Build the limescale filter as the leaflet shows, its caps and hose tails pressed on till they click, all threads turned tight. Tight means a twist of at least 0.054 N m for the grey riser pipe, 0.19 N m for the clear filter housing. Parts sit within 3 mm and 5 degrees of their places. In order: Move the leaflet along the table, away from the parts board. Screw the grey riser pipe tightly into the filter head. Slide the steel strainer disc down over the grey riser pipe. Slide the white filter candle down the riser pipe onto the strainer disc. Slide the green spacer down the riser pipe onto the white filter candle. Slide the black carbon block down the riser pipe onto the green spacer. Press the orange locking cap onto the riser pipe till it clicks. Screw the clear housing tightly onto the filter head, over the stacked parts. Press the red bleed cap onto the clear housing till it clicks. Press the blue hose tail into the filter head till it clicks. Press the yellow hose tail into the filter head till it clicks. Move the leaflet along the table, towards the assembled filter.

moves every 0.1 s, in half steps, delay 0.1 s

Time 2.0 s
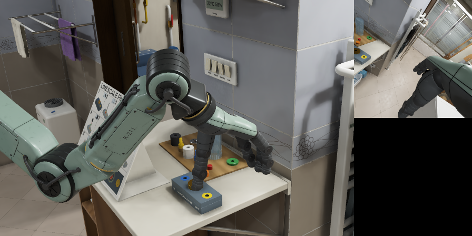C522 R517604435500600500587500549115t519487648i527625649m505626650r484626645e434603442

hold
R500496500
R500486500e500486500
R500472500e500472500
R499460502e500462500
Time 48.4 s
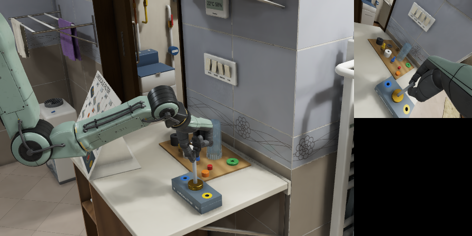C522 R503645532505600506568492573000t518542648i523566650m508552580r487549572e401609494

R499500502501560498500m500501497r500501497
R499500502501556498500
R499498502498554499500
R498498503498556499500t506515496m500501499r500502499
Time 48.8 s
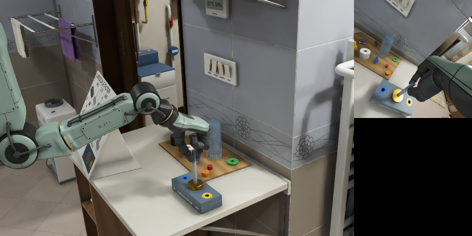C522 R503645531508600504593491537000t518542648i523566650m508553577r487550569e391610494

R499500504498556499500
R499498504498554499500
R499498504500556500500
R499500504500560500500
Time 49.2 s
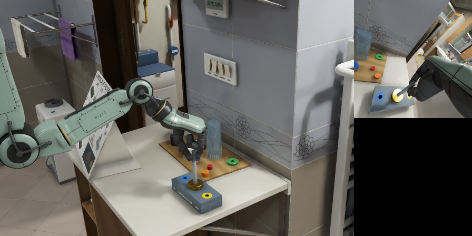C522 R503645531509600499600491496000t518542648i523567650m508554576r487552568e390610494

R501500506498564499500
R501500506498568499500
R501500506500574500500
R501500506500582500500t507515495
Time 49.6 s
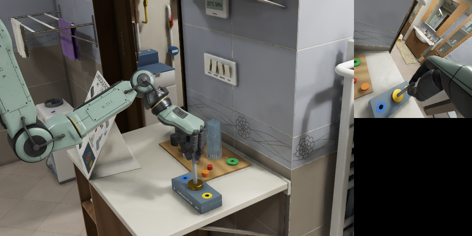C522 R502645531508600496586491449000t518542648i523567650m508554576r487552568e397609499

R503500507499586502500
R504500505499590502500
R504498505497576501500
R504498505497540501500
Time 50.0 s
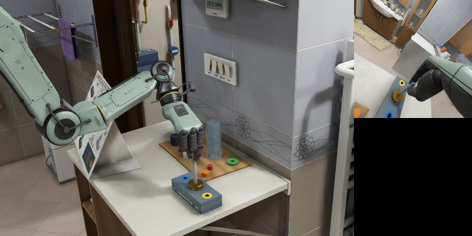C522 R502645531504600492538491408000t518542648i523567650m508554576r487552568e413605512

R505498503
hold
hold
R505498503500498500500t504508498i500492497
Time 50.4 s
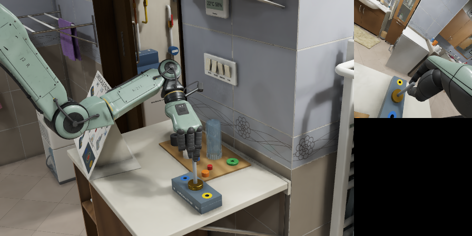C522 R502645531503600491529490405000t518542648i523567650m508554576r487552568e418602515

Rt500501500i500499500
R505498503500496500500t500499500i501500500
R503500502500490500500i501500500
R502500501502458501500t501499500i500500499
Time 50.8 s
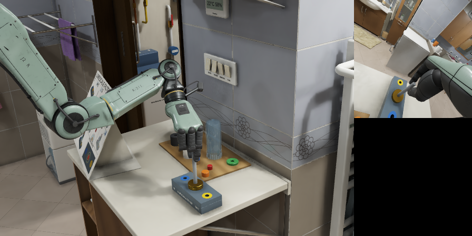C522 R502645532503600491531490405002t517541648i522569651m508554576r487552568e418602515

R500500500502424501500t501499500i500501500
R497500498500412500500t501496500i500504500
R497498498501412498500t502494500i499507500m500498504r500498505
R498498499501420498500t501496500m500499504r500499506
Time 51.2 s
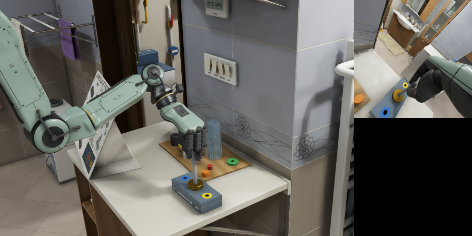C522 R502645532506600494575492435005t518538648i523571650m508554576r487552568e406607506

R500500500501428498500t501499501m500499508r500499506
R500502500501432498500t500501500i499501500m500500505r500499506
R500502500501436498500m500500503r500498505
R498500499501440498500m500500503r500498504
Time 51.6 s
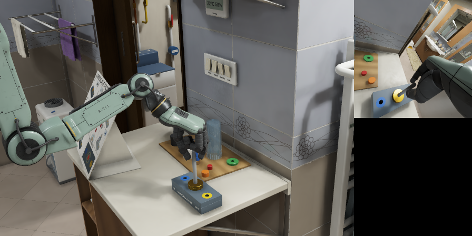C522 R502645532508600498598492483009t519536649i521576650m508553584r487549577e394610496

R499498497501444498500r500499502
R501500498501446498500m500500503
R500500500502446501500m500500503
R500500500502446501500
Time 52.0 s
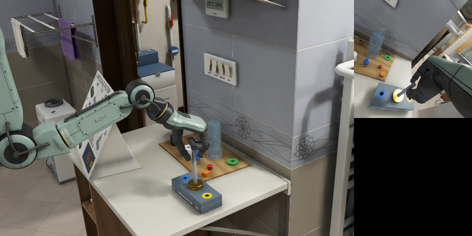C522 R502645532509600502596491525009t519536648i521576650m508552587r487548579e390610494

R501500498500444500500m500500502
R501500498500444500500
R501500498502440501500
R503502499502436501500
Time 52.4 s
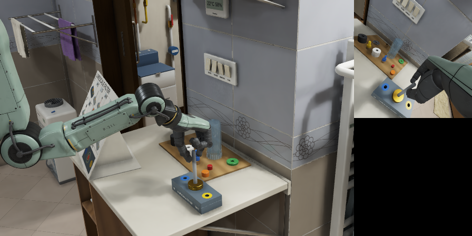C522 R502645532507600505577491563009t519536648i521576650m508552589r487548579e394610494

R503502499502434501500
R503500499499428502500
R501500498499420502500
R503500499501412503500
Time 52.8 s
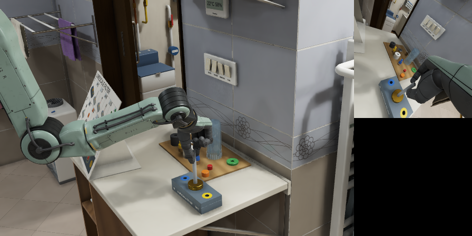C522 R503645532504600508534491593009t519536648i521576650m508552589r487548579e408608493

R502500501501406503500
R502498501499426502500
R502498501499464502500
hold
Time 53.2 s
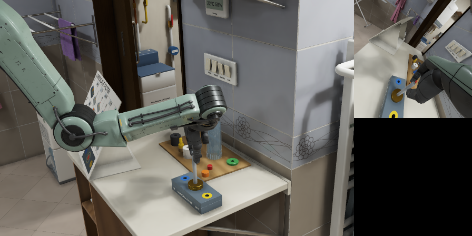C522 R503645532499600510481490598009t519536648i521576650m508552589r487548579e429601494

hold
hold
R500500500
Rt500501500i500498500
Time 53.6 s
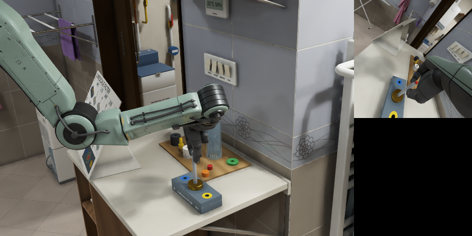C522 R503645532498600509477491597009t519536648i521576650m508552589r487548579e431600494

Rt500504500i500495500
R500500500500502500500i500494500
Rt500504500i501494500
R498500499500504500500t500503500i501494500
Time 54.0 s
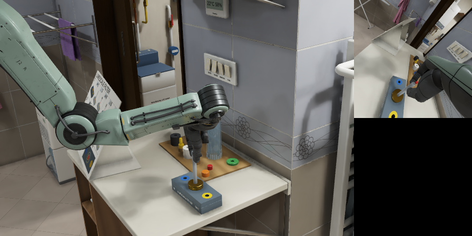C522 R503645532498600509477491597004t519539648i521572650m508552589r487548579e431600494

Rt500503500i501494500
R500500500500502500500t501502500i501496499
R500500500500502500500t501507498i501491497m500500498r500501498
R500502500500510500500t502514495i502486494m500500496r500500496
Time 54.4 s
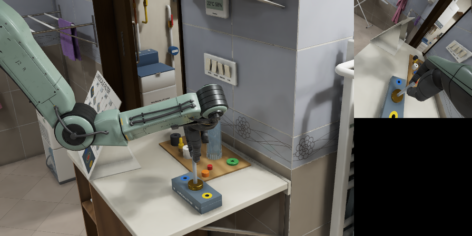C522 R503645532498600509480491597000t519540649i522568651m508552589r487548579e430600494

R498502499500540500500t502515495i503485494
R498500499500572500500t502516495i503484494m500500496r500500497
R498500499500584500500m500500496r500500497
R497500501500586500500m500500496r500500497
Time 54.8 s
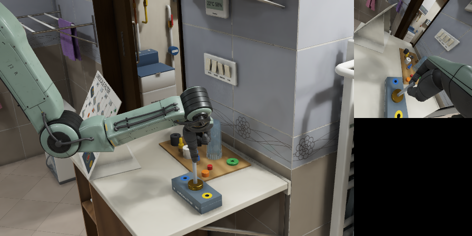C522 R503645532501600509516491598000t518542648i523567650m508552584r487548575e421604493

R497500501499582497500m500500496r500500497
R499500502499572497500t504515495m500500496r500501497
R499500502499568497500
R500500500501564498500t505515495m500500497r500501497
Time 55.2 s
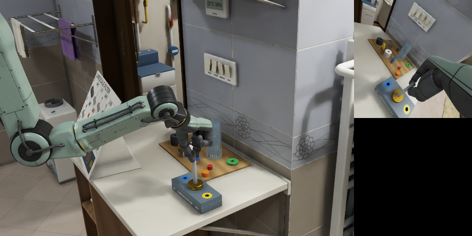C522 R503645532505600507568492573000t517542648i523566650m508553579r487549571e401609494

R499500502501558498500
R499500502498556499500t505516495m500501498r500501498
R499500502498556499500
R499500502498556499500t506516495m500501499r499502499
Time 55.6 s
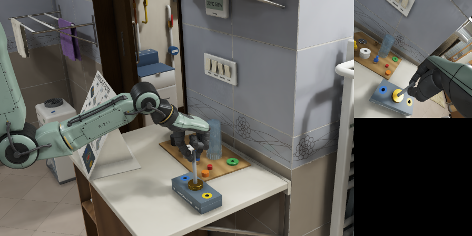C522 R503645532508600503593491537000t518542648i523566650m508553576r487550568e391610494

R501500503498554499500
R501500503500554500500
R501500503500556500500
R499500504498560499500
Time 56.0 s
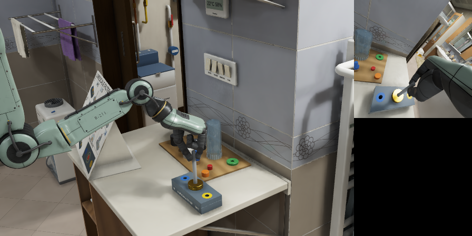C522 R503645531509600500600491496000t518542648i523566650m508554576r486552567e390610494

R499500504498564499500
R502500504500568500500
R502500504499574502500
R501500506499582502500
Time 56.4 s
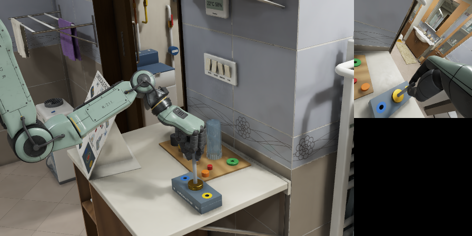C522 R502645531508600496586491449000t518542648i523566650m508554576r486552567e397609499

R503500507499586502500
R504500505499590502500
R504498505497576501500t507516495
R502498504497540501500
